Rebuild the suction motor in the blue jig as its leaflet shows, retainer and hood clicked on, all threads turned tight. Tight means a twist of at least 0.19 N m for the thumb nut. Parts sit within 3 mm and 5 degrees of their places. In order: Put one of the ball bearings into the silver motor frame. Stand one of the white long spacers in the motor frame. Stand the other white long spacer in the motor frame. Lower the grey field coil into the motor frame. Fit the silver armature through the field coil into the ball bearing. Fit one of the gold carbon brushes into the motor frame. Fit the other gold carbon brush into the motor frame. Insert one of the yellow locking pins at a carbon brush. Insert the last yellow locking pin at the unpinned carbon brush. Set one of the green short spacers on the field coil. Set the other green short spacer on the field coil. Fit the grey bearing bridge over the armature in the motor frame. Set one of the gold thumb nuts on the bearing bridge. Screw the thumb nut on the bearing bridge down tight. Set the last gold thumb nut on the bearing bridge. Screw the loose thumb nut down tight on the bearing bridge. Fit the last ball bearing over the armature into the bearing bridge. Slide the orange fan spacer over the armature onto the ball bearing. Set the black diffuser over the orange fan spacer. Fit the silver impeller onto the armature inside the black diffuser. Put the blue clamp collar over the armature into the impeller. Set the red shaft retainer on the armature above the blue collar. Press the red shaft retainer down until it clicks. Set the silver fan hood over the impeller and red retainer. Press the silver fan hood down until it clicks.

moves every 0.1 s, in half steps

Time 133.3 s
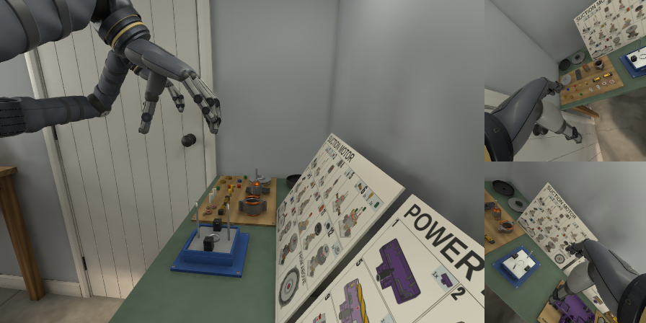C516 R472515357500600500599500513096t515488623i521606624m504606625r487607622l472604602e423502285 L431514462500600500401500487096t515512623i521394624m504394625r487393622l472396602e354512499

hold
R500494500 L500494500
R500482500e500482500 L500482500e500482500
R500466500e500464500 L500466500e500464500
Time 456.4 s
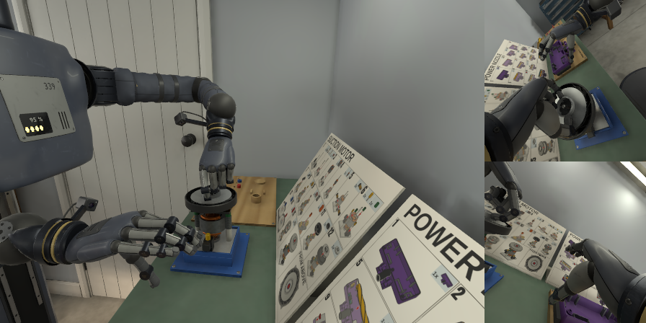C516 R472563331577564502564424489096t515488623i521606624m504606625r487607622l472604602e346569305 L481559381500600500505500600025t516480607i517427607m506455563r490458556l478459551e462499479

hold
hold
Lt500497499i500503499
Lt499500500i500501500
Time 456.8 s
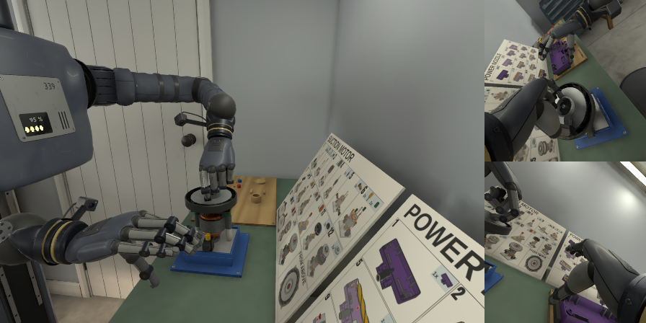C516 R472563331577564502564424489096t515488623i521606624m504606625r487607622l472604602e346569305 L481559381500600500505500600025t516480607i517426607m506455563r490458556l478459551e462499479

Lt499502500i500499500
L500496500t499503501i500497500
L500482500t500504502i500496500
L500468503t500507507i499493506m500501503r500501502l500500502
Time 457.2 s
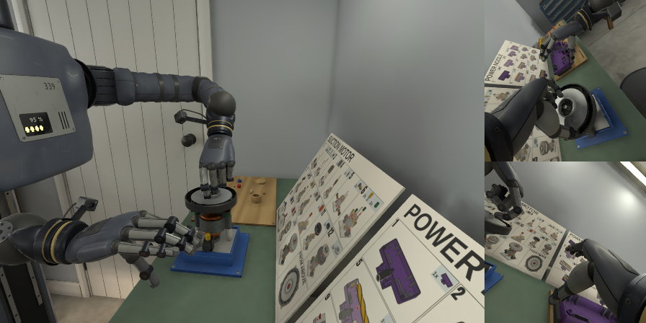C516 R472563331577564502564424489096t515488623i521606624m504606625r487607622l472604602e346569305 L481557381500600500505500600030t515484608i516422608m506455563r490458556l478459551e461498479

L502464514t500505504m500501506r501503503l500501504
L502468530i499497504r500501506l500501503
L506474551m500500506r500501504l501502505
L506482563m500500505r500500503l501500503
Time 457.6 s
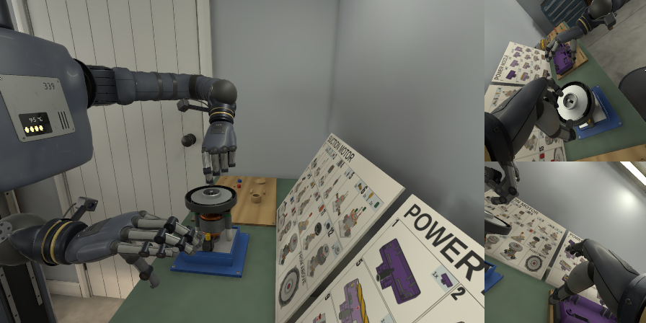C516 R472563331577564502564424489096t515488623i521606624m504606625r487607622l472604602e346569305 L482550389501600500505500600036t515488612i515418613m506456570r490460562l478460556e457496484

L505488555m500501505r500500502
L503494538r500500502l500500502e476496524
L504498518r500500502l500501502e487490510
Lr500500502e496498505
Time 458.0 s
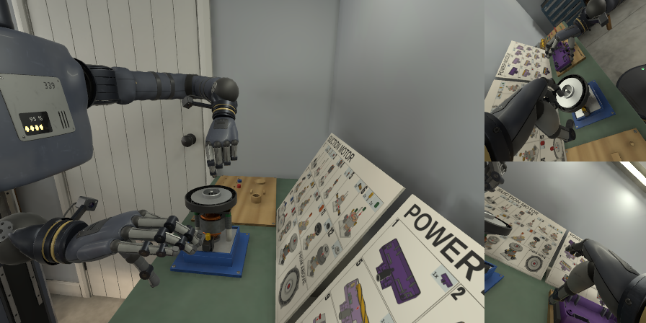C516 R472563331577564502564424489096t515488623i521606624m504606625r487607622l472604602e345568305 L483549396500600500505500600036t515488612i515418613m506457574r490460564l478461559e452495490

Lr500500502
L500500500
hold
Lt500502503i500497504m500500504
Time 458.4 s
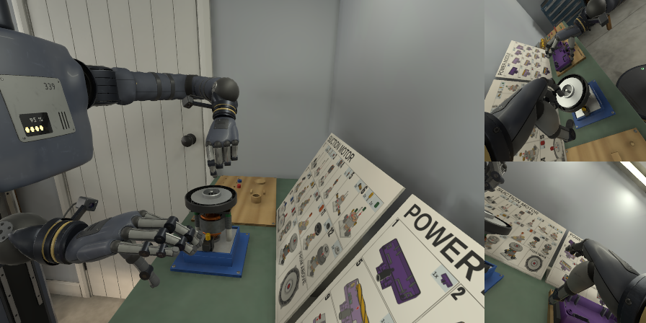C516 R472563331577564502564424489096t515488623i521606624m504606625r487607622l472604602e346569305 L483549396500600500505500600036t515488612i515418613m506457574r490460566l478461559e452496490

Lt502509509i502489510m499495522
Lt503516511i504481511m498473543
Lt499519508i507483507m499448545
Lt499514503i506492502m499444527
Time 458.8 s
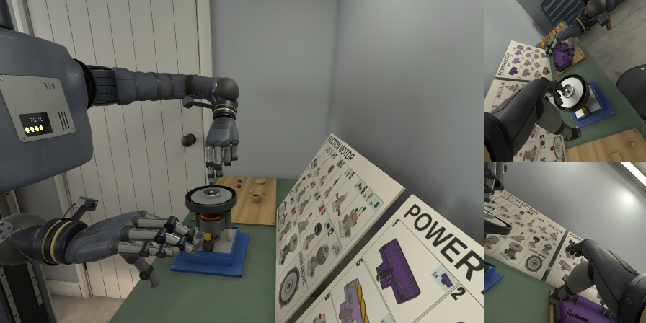C516 R472563331577564502564424489096t515488623i521606624m504606625r487607622l472604602e346569305 L483549396500600500505500600083t516507624i521397625m504421623r490460566l478461559e452496490

Li505496499m502464507
Lt499503499m502483499
Lm502494500
Li500499500
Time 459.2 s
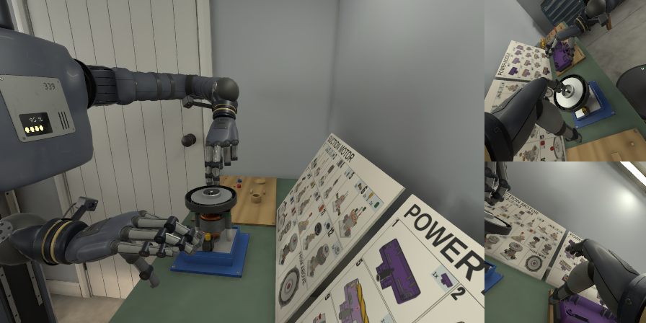C516 R472563331577564502564424489096t515488623i521606624m504606625r487607622l472604602e346569305 L483549396500600500505500600096t515512623i524394624m506394625r490460566l478461559e452496490

Lt500498501i500501501m500501500
L500498513500496500500t500486502i500515502m500511500
L502494532500494500500t500483502m500512500
L507502559500488500500i500512500m500512500
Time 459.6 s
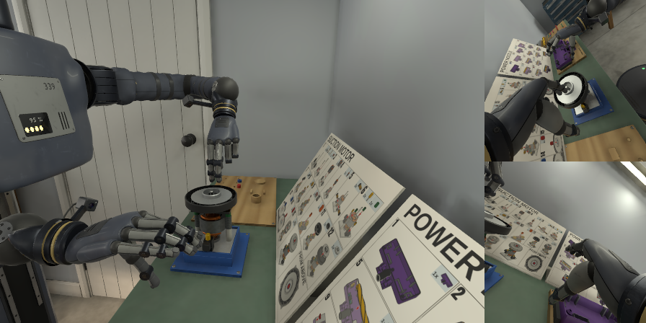C516 R472563331577564502564424489096t515488623i521606624m504606625r487607622l472604602e346569305 L483548400500600500502500600076t515498625i524408626m506405625r490460566l478461559e449496492

L510518587500482500500t500491499i500508499m500512500
L512530604500474500500t500491500i500510500m500512500
L511536608500470500500t500488500i500511500m500512500
L513538607500468500500t500488500i500512500m500512500
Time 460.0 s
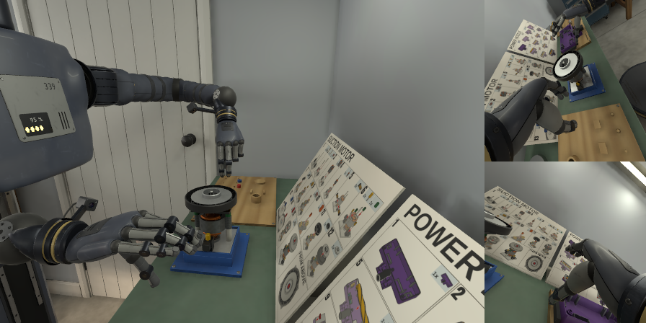C516 R472563331577564502564424489096t515488623i521606624m504606625r487607622l472604602e346569305 L486555422500600500483500598051t515486625i524420626m506419625r490460566l478461559e433498502

L513538607500464500500t500491500i500512500m500512500
L513538607502462501500t500492500i500506500m500505500
L513538607502462501500t500497500i500504500m500505500
L513538607500462500500t500500499m500501500
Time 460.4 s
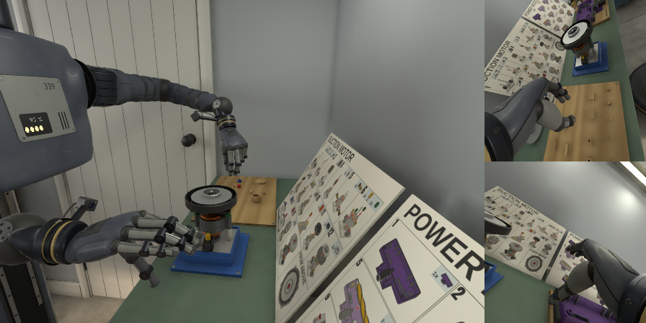C516 R472563331577564502564424489096t515488623i521606624m504606625r487607622l472604602e346569305 L489563445500600500456500590034t515478625i524429626m506428625r490460566l478461559e417498508

L513538607500460500500t500497499i500504499m500504499l501500500
L512538604501460498500t500499500i500501500m500501500
L512538604501462498500t500495499i500502499m500502499
L513538607502466501500t501491498i499504499m500504499r500500497l500500498
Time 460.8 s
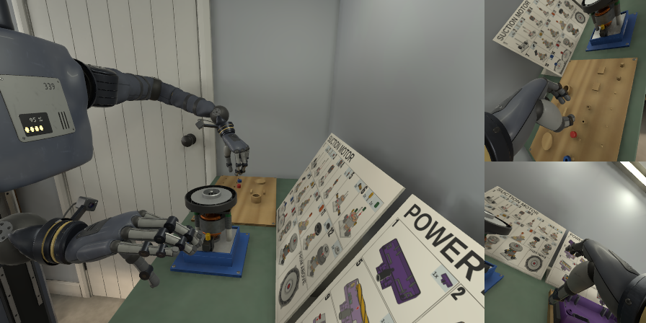C516 R472563331577564502564424489096t515488623i521606624m504606625r487607622l472604602e346569305 L491571467500600500433500574029t515475624i524432625m506431625r490460566l479461559e407497510

L513538607502466501500t500500501i500499500m500500501r500500501l500500501
L514538605501470498500t500503501m500499501r500500501l500500501
L513536602501474498500
L510530587500480500500
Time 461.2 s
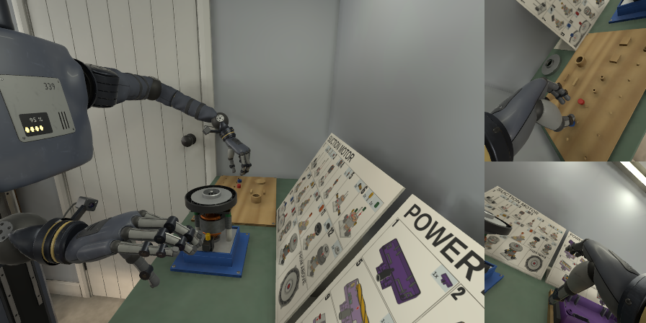C516 R472563331577564502564424489096t515488623i521606624m504606625r487607622l472604602e346569305 L494579489500600500419500558030t515476624i524430625m506431626r490460566l479461560e405496510

L508524565500486500500
L505514539
hold
hold
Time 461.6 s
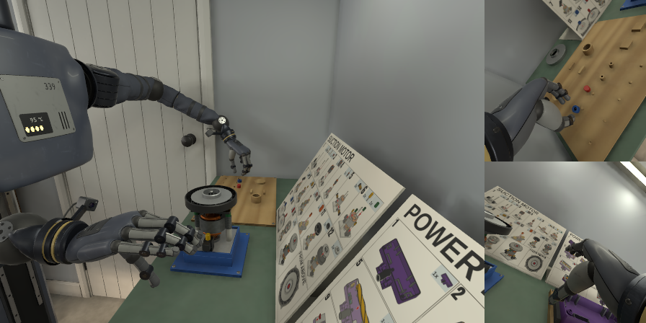C516 R472563331577564502564424489096t515488623i521606624m504606625r487607622l472604602e346569305 L495582496500600500416500555030t515476624i524430625m506430626r490460566l479461560e407497510

hold
hold
L501514498500498500500
L501528496
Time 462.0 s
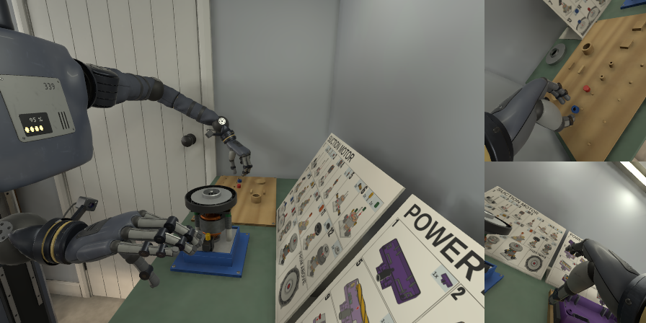C516 R472563331577564502564424489096t515488623i521606624m504606625r487607622l472604602e346569305 L495584496500600500416500554030t515476624i524430625m506430626r490460566l479461560e407497510

L501534496
L501530498
L501526498
L500522500
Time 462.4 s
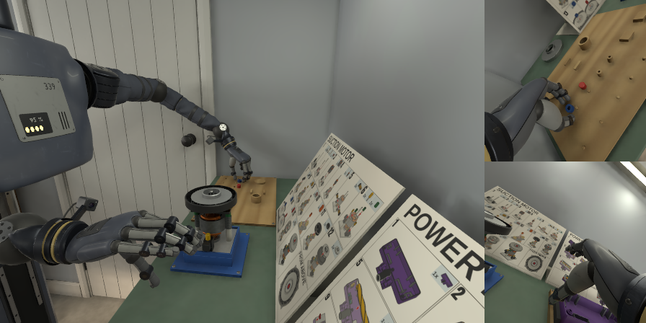C516 R472563331577564502564424489096t515488623i521606624m504606625r487607622l472604602e346569305 L495590496500600500416500554030t515476624i524430625m506430626r490460566l479461560e410498510

L498514499
L498506499
L498506499502500501500
hold
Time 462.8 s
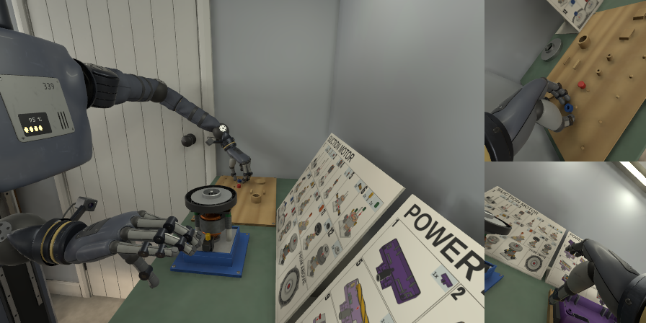C516 R472563331577564502564424489096t515488623i521606624m504606625r487607622l472604602e346569305 L495590496500600501416499554030t515476624i524430625m506431625r490460566l479461560e411499509

Lm500499500
Lt500496500i500503500m500504500
L500504500t500488500i500511500m500512500
L500502500500502500500
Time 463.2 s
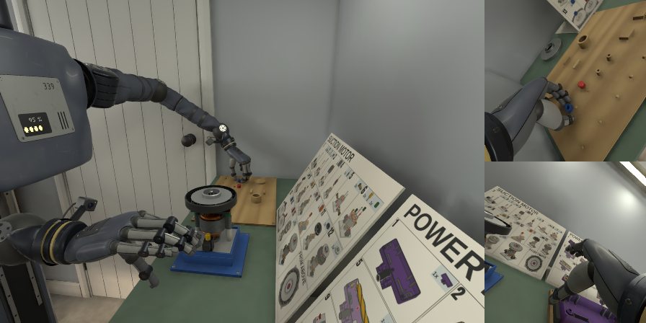C516 R471563331577564502564424489096t515488623i521606624m504606625r487607622l472604602e346569305 L495590496499600501416499554020t515472625i524436625m506438626r490460566l479461560e411499509

L501502498t500495500i500504500m500501500
L501502498498502499500t501492498i499502499m500502499r500500499l500500499
Lt501490497i499503499m500503498r500500497l501500497
L501502498500502500500t501490497m500506498
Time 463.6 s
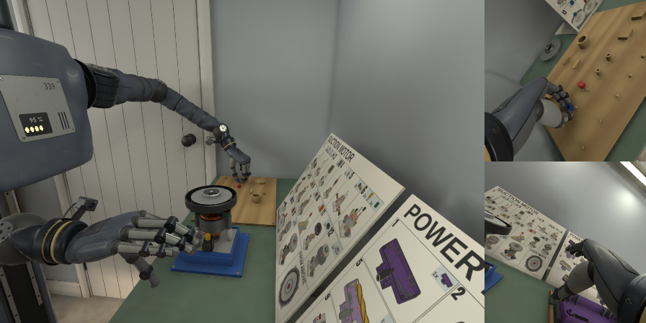C516 R472563331577564502564424489096t515488623i521606624m504606625r487607622l472604602e346569305 L495590496500600500416500555012t515467624i524439625m506441625r490460564l479461558e411499509

Li499504499m500504499r500500497
L501498498500502500500i499505499r500500497l501500497
L501478498
L501452493r500500497
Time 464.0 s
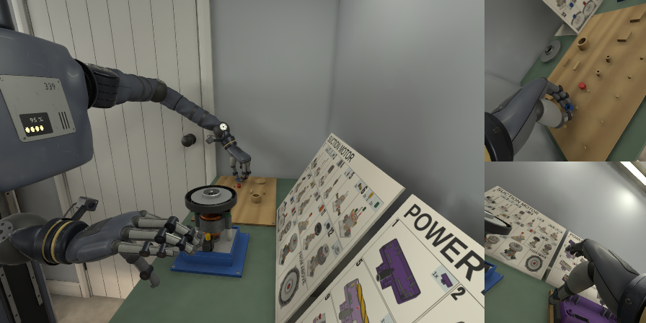C516 R472563331577564502564424489096t515488623i521606624m504606625r487607622l472604602e346569305 L495588495500600501417500556011t515466624i523439625m507441625r490460561l479461555e410498509

L497428475500506500500r500500497l500500498
L493416451500514500500
L491424427500520500500
L489442407500524500500r500499498l500499498
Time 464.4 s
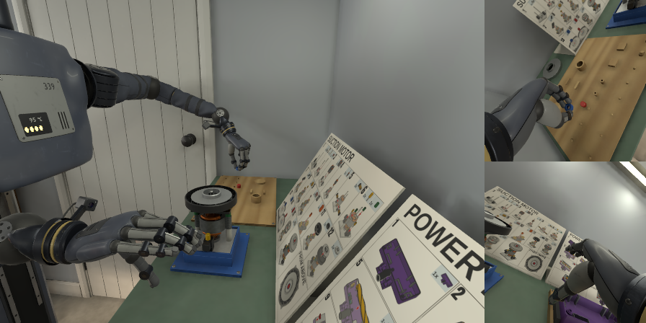C516 R472562331577564502564424489096t515488623i521606624m504606625r487607622l472604602e346569305 L494572484500600501423500564011t515466624i523439626m507441625r490460559l479461553e404495510

L488458396499526502500
L487468393499528502500
L487474390499530502500t500493498r499499499l500499499
L487474390500530500500
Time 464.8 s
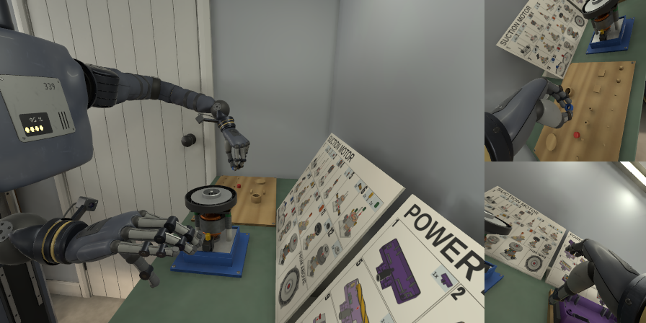C516 R472563331577564502564424489096t515488623i521606624m504606625r487607622l472604602e346569305 L491565461500600501439499579011t515466624i523439625m507441625r490459557l478459551e407496510

L487474390498532499500
L487474390497532500500r500498499l500499500
L487476390499532502500
L487476390500532500500
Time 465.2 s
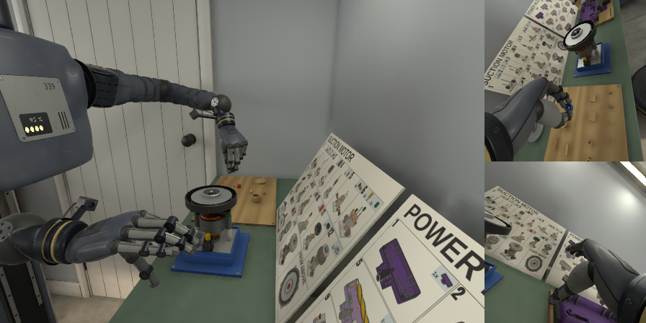C516 R472563331577564502564424489096t515488623i521606624m504606625r487607622l472604602e346569305 L488560437500600501459499591011t514466624i523439625m507441625r490457556l478458551e417499508

L487474390500532500500e573508479
L487474390500532500500e579504471
L487474390499530502500e584502464
Re500500500 L487476390499530502500e585506457
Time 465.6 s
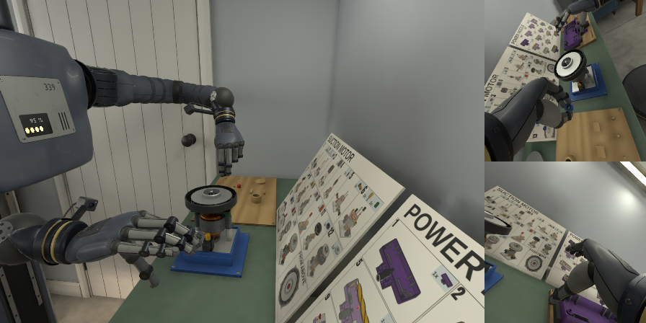C516 R472563331577564502564424489096t515488623i521606624m504606625r487607622l472604602e346569305 L485554414500600501481499598011t514466624i523439625m507441625r490457556l478458551e434500502

L487474390500528500500e587508449
L487474390498524499500e584502442
L486478392498522499500t502494498e582500435
L488484396499520502500e576502433
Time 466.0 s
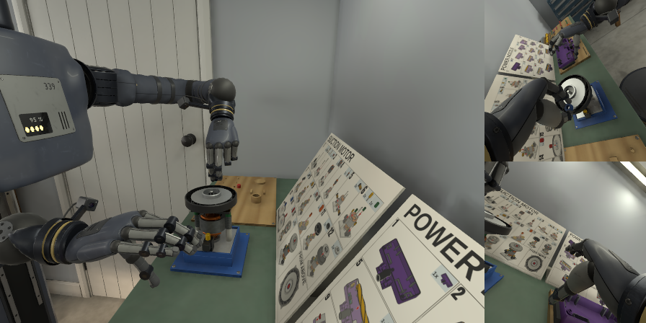C516 R472563331577564502564424489096t515488623i521606624m504606625r487607622l472604602e346569305 L482549391500600501499499600011t515467624i523440625m507441625r490457556l478458551e452501490

L490498419499514502500e557502443
L493506444498508499500
L495508473
hold
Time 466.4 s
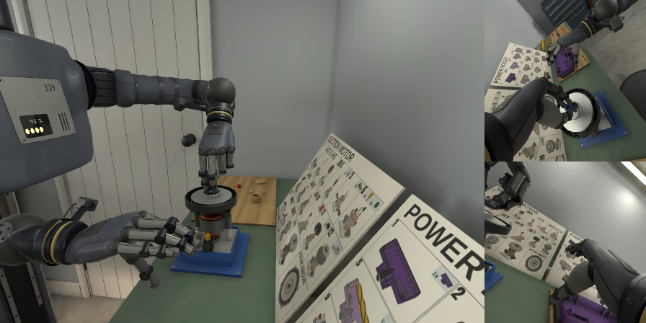C516 R472563331577564502564424489096t515488623i521606624m504606625r487607622l472604602e346569305 L481550381500600500504500600011t515467624i523440625m506441625r490457556l478458551e461501480

hold
hold
L500504503493502502500
L500510503488502503500
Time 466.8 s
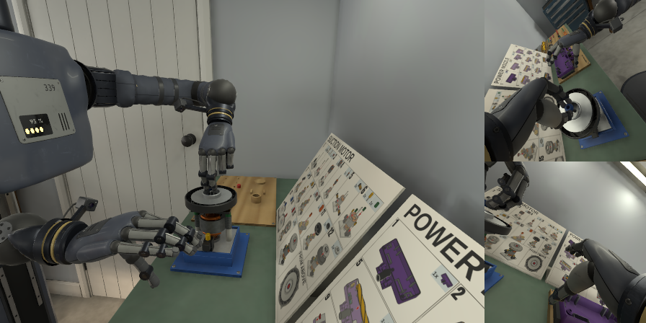C516 R472563331577564502564424489096t515488623i521606624m504606625r487607622l472604602e346569305 L481551381499600497505503600011t515467624i523440625m506441625r490457556l478458551e460502481

L501512506489500501500
L499510504494500501500
L500508500497500500500
L501508498
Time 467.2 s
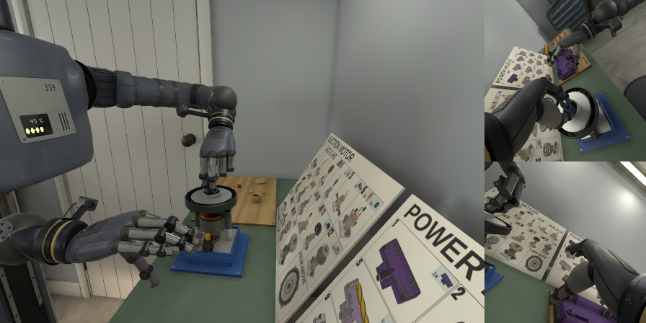C516 R472563331577564502564424489096t515488623i521606624m504606625r487607622l472604602e346569305 L481553381499600493505507600011t515467624i523440625m506441625r490457556l478458551e458504483

L500506500
hold
hold
Lt500495499
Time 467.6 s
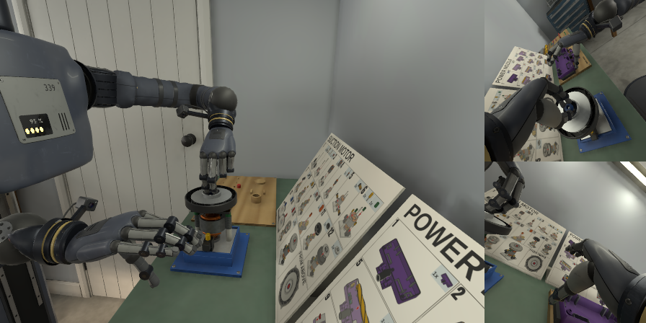C516 R472563331577564502564424489096t515488623i521606624m504606625r487607622l472604602e346569305 L481553381499600493505508600011t515467624i523440625m507441625r490457556l478458551e458505483

Lt500498500i500501500m500501500
Lt500501500i500499500m500499500
L500500500t500502500i500497500m500498500
L500482503t500504500i500496500m500496500
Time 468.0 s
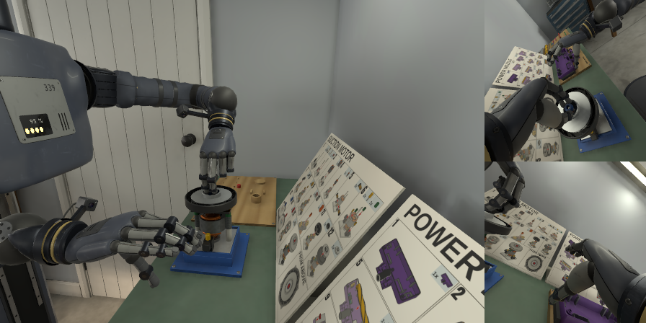C516 R472563331577564502564424489096t515488623i521606624m504606625r487607622l472604602e346569305 L481553381499600493505507600013t515468624i523438625m506440625r490457556l478458551e458505483

L501464511t500505500i500495500m500495500
L505464539t500507500i500494500m500492500r500502503l500500502
L507478569502498501500t500504500m500494500r500502506l501502505
L512504591503496500500r500501505l501503505
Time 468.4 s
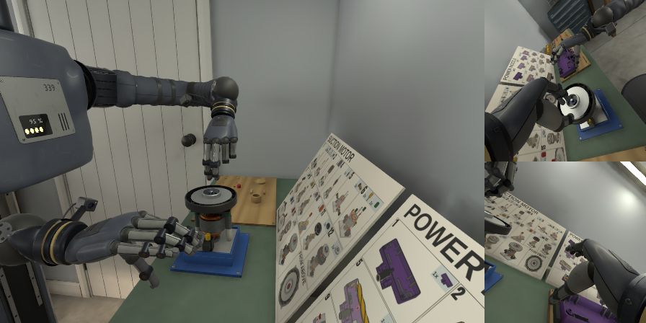C516 R472563331577564502564424489096t515488623i521606624m504606625r487607622l472604602e346569305 L482547391499600493504507600027t515474624i524432625m507432625r490459560l478459554e453502488

L513524600503496500500r500500503l501502505e436500552
L513536602503496500500r500500502l500500503e433498549
L513538600503494500500r500500502l500500502e435496543
L512540598503494500500r500500502l500500502
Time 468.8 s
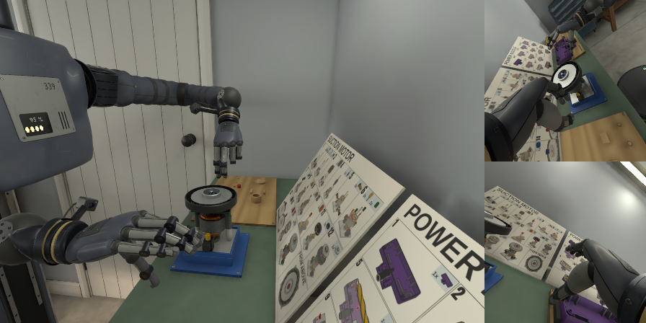C516 R472563331577564502564424489096t515488623i521606624m504606625r487607622l472604602e346569305 L485554413500600495500505600027t515474624i524431625m507432625r490459563l478461558e439502499

L513540600503494500500r500500502
L513540600503494500500r500500502
L513540600504494501500r500500502
L513540597504494501500
